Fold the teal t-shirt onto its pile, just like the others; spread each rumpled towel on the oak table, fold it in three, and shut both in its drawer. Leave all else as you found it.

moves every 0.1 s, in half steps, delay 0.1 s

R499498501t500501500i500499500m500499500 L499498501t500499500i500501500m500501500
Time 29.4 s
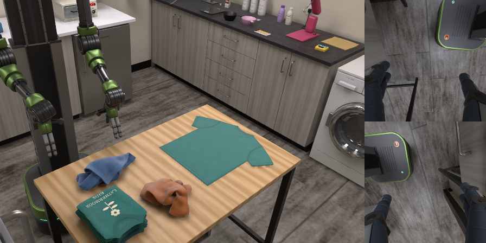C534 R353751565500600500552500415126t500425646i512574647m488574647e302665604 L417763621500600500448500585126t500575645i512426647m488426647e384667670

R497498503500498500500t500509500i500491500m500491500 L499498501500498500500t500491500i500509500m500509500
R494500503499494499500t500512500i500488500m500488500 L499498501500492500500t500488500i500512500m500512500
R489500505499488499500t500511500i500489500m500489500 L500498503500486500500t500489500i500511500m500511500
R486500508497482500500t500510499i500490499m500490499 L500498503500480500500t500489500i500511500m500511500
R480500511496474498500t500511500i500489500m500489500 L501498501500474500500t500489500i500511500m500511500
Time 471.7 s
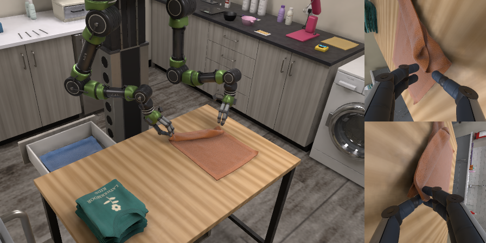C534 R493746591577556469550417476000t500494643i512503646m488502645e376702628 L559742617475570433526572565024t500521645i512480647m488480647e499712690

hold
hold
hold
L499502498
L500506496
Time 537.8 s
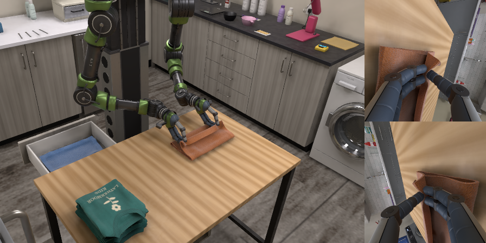C534 R509745578556555438464583541000t500490646i512504646m488505646e388708614 L551745615563555445542416465000t500511647i512494646m488494646e490702732

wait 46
R496500505 L498500504
R494500509 L494500509
R488500515 L488500515
R485500517 L484500520
R481502519 L482500521
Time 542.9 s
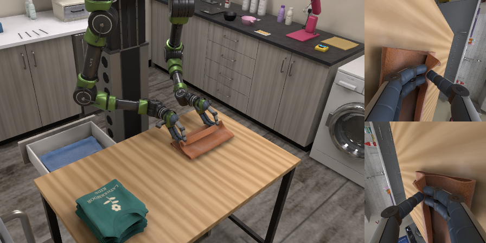C534 R509745579556555438463583541000t500490646i512504646m488505646e388708614 L550745616563555445542416465000t500511647i512494646m488494646e490702733

R480502520 L481502522
R481502519 L483502518
R485502517 L485502517
L490502511
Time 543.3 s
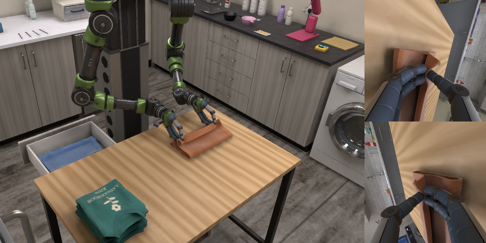C534 R506746582556555438464584541000t500490646i512504646m488505646e386707611 L547746620563555445542416465000t500511647i512494646m488494646e493700736

hold
hold
hold
R498498501t500532479i500477487m500476486 L498498501t500476487i500515493
R497496502t500522487i500487492m500486492 Lt500485491i500507496m500507496
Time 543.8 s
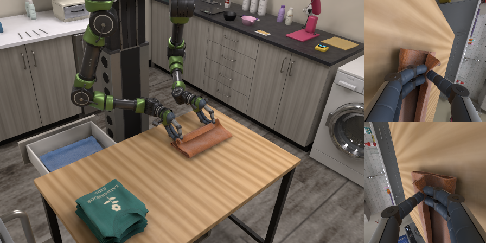C534 R505746583556555438464583541000t500490646i512504646m488505646e385707610 L546746621563555445542416465000t500511647i512494646m488494646e494699737

R495496503t500500496i500507498m500506498 L496496505t500503497i500491500m500491500
R494496506t500484499i500521500m500521500 L494496506t500516499i500480501m500480501
R494496506t500480500i500523501m500523500 L493494507t500518499i500478501m500478501
R494496509t500480502i500520502m500521501 L493494507t500517501i500482501m500483501
